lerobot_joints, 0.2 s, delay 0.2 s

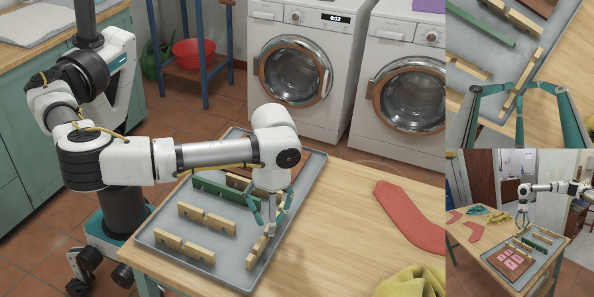R joints 113 37 -104 77 -79 87 -140, 654 -168 62, 0 0 -100, 100 -4 0, 29, tips 0 -21 200, 18 10 200, -18 10 200. Torso joints 218. Base. Camera 902 -824 857, -38 68 -62, 89 46 -4
{"j1.pos": 112.8, "j2.pos": 37.2, "j3.pos": -103.6, "j4.pos": 76.6, "j5.pos": -79.0, "j6.pos": 86.9, "j7.pos": -139.8, "grip.pos": 17, "thumb_x.pos": 0.0, "thumb_y.pos": -20.6, "thumb_z.pos": 199.9, "index_x.pos": 18.4, "index_y.pos": 10.5, "index_z.pos": 199.6, "middle_x.pos": -18.4, "middle_y.pos": 10.2, "middle_z.pos": 199.7, "t1.pos": 218.0, "forward.pos": 0.0, "left.pos": 0.0, "turn_left.pos": 0.0}

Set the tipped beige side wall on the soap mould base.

{"j1.pos": 110.2, "j2.pos": 37.3, "j3.pos": -104.1, "j4.pos": 76.9, "j5.pos": -80.6, "j6.pos": 84.2, "j7.pos": -139.5, "grip.pos": 17, "thumb_x.pos": 0.0, "thumb_y.pos": -20.8, "thumb_z.pos": 199.9, "index_x.pos": 18.6, "index_y.pos": 10.7, "index_z.pos": 199.7, "middle_x.pos": -18.7, "middle_y.pos": 10.4, "middle_z.pos": 199.8, "t1.pos": 218.0, "forward.pos": 0.0, "left.pos": 0.2, "turn_left.pos": 0.0}
